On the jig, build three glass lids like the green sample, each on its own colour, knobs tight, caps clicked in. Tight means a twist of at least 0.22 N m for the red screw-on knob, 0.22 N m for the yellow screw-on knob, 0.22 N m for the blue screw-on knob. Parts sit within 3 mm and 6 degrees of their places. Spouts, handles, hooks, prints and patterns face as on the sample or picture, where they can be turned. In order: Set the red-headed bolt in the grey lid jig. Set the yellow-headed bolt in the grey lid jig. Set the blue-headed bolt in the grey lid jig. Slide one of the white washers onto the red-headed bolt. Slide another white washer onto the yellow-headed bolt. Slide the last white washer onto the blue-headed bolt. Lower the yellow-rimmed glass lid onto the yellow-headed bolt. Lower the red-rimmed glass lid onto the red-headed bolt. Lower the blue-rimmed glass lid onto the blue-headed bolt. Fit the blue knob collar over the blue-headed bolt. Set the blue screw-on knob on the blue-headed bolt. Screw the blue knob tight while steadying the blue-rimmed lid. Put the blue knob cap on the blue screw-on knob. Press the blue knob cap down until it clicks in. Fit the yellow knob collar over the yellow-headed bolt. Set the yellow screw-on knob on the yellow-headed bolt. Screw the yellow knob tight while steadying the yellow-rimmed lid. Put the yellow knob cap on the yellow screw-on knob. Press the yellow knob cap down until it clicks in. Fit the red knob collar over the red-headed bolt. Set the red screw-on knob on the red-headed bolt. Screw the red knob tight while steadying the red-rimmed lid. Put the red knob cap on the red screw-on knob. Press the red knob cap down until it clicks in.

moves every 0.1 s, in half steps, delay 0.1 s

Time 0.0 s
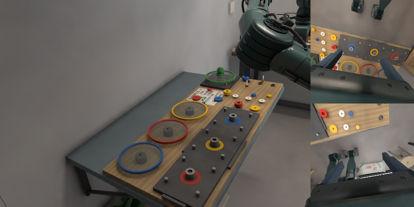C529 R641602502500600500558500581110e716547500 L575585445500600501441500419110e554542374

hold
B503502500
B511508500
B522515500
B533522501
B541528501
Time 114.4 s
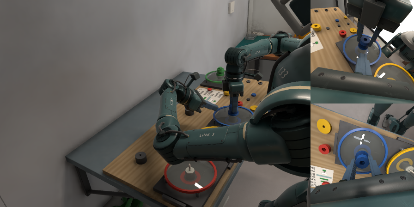C529 R567637469500600500482500402034e626590515 L550633468583554514517500401000e504608385

R500506500500618500500
R500506500500618500500
R500506500500618500500e504506501
R500506500500618500500
R500506500500618500500
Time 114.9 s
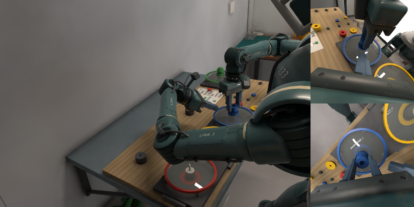C529 R567637469500600500406500466034e626592515 L550633468583554514517500401000e504608385

R500506500502618501500
R499506502502612501500
R499506502500574500500e500500500
R499506502500530500500
hold
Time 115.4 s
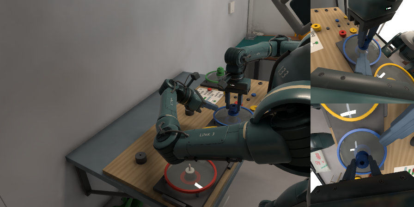C529 R567637469500600500416500554034e626593515 L550633468583555514517500401000e504608385

hold
R499506502500500500512
hold
hold
hold
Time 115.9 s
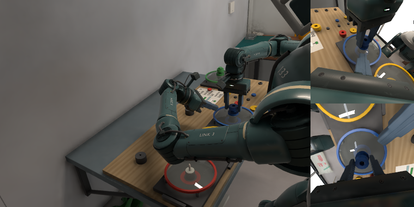C529 R567638469500600499417501556046e626593515 L550633468583554514517500401000e504608385

R501498498502494501500 L500502500
R500500500500456500500 L498512499
R500500500500412500500 L500522497
R500500500500390500500 L501528496
R500500500500386500500 L501532496
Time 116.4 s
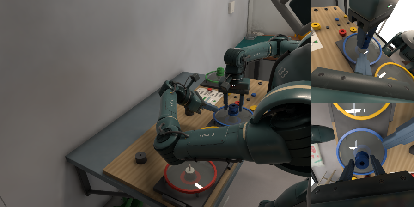C529 R567638469500600500404500528046e626592515 L550635468583554514517500401000e504608385

R500500500500386500500 L500530497
R500500500500386500500e499488502 L500526500
R500500500500384500500 L500520500
R500500500500384500500 L500516500
R500500500500386500500 L500512500
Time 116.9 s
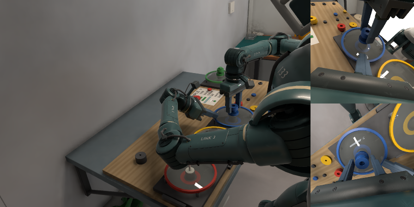C529 R567638469500600500427500432046e626591515 L550642467583554514517500401000e505612384

R500500500500386500500 L500518500
R499500502500386500500 L498520499
R499500502498384499500 L498524499
R499502502500384497500e498488503
R499502502500386500500
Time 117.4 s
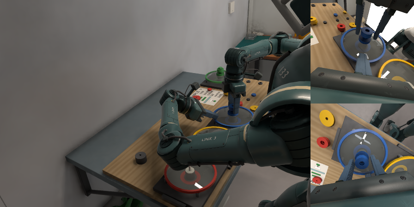C529 R567638469500600500521500402046e626590515 L550643467584553515517501401000e506612384

R499500502500386500500
R500500503500386500500
R499500502500384500500
R499500502498384499500
R499500502500384497500
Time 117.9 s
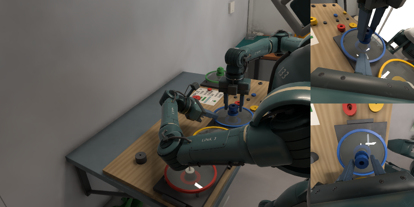C529 R567638469499600500595501468046e626588515 L550643467584552515517501401000e506613384

R499502502500384500500e500492500
R499502502500384500500
R500500503500386500500
R499500502500386500500
R498500503498386499500
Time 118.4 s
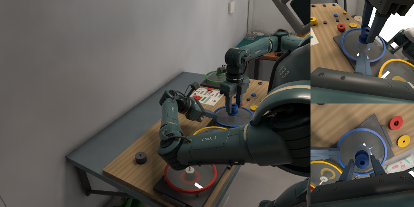C529 R567638469500600500576500565046e626587515 L550643467584552515517501401000e506612384

R499502502500384497500
R499502502500384500500e496488499
R499500502500386500500
R500500503500394500500
R499502502500432500500
